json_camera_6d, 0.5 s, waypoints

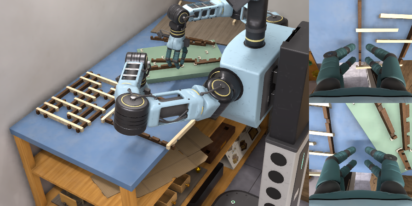R 90 -169 1869, -1 79 62, 48 -54 69, 20, tips 19 -18 131, 19 18 131, -19 17 131, -19 -18 131. L -55 30 1616, 2 74 67, 56 -56 61, 22, tips 19 19 131, 19 -19 131, -19 -19 131, -19 19 131. Base. Camera 1911, -6 -80 -60
{"right": {"position": [0.090, -0.169, 1.869], "rotation": [-0.876, -0.303, 0.374, 0.481, -0.539, 0.691], "gripper": 0.020, "thumb": [0.019, -0.018, 0.131], "index": [0.019, 0.018, 0.131], "middle": [-0.019, 0.017, 0.131], "ring": [-0.019, -0.018, 0.131]}, "left": {"position": [-0.055, 0.030, 1.616], "rotation": [-0.827, -0.368, 0.426, 0.562, -0.561, 0.607], "gripper": 0.022, "thumb": [0.019, 0.019, 0.131], "index": [0.019, -0.019, 0.131], "middle": [-0.019, -0.019, 0.131], "ring": [-0.019, 0.019, 0.131]}, "base": [0.000, 0.000, 0.000]}

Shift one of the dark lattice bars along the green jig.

{"right": {"position": [0.121, -0.295, 2.036], "rotation": [-0.927, -0.208, 0.313, 0.375, -0.572, 0.729], "gripper": 0.020, "thumb": [0.019, -0.018, 0.131], "index": [0.019, 0.018, 0.132], "middle": [-0.019, 0.018, 0.131], "ring": [-0.019, -0.018, 0.131]}, "left": {"position": [-0.055, 0.030, 1.616], "rotation": [-0.827, -0.367, 0.426, 0.562, -0.561, 0.608], "gripper": 0.022, "thumb": [0.019, 0.020, 0.131], "index": [0.019, -0.019, 0.131], "middle": [-0.019, -0.019, 0.131], "ring": [-0.019, 0.019, 0.131]}, "base": [0.000, 0.000, 0.000]}
